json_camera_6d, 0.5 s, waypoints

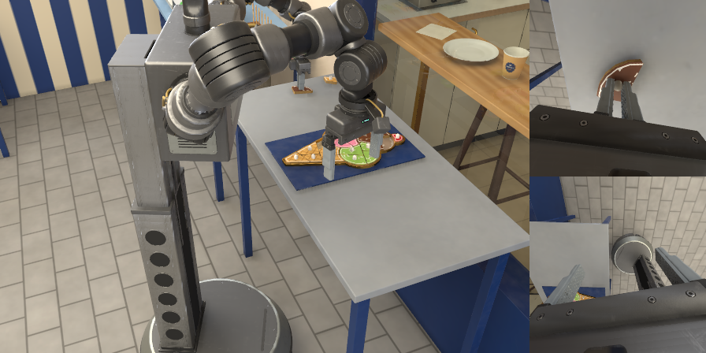R 173 -29 1119, 2 80 60, -81 37 -45, 110. L 141 -359 2227, 2 80 61, 22 59 -78, 13. Base. Camera 1945, -3 -79 -61
{"right": {"position": [0.173, -0.029, 1.119], "rotation": [0.581, 0.481, -0.657, -0.813, 0.367, -0.452], "gripper": 0.110}, "left": {"position": [0.141, -0.359, 2.227], "rotation": [0.976, -0.148, 0.158, 0.215, 0.587, -0.780], "gripper": 0.013}, "base": [0.000, 0.000, 0.000]}

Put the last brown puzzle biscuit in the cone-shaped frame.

{"right": {"position": [0.173, -0.029, 1.119], "rotation": [0.581, 0.480, -0.657, -0.813, 0.367, -0.452], "gripper": 0.110}, "left": {"position": [0.144, -0.379, 2.206], "rotation": [0.980, -0.138, 0.144, 0.198, 0.590, -0.782], "gripper": 0.012}, "base": [0.000, 0.000, -0.001]}
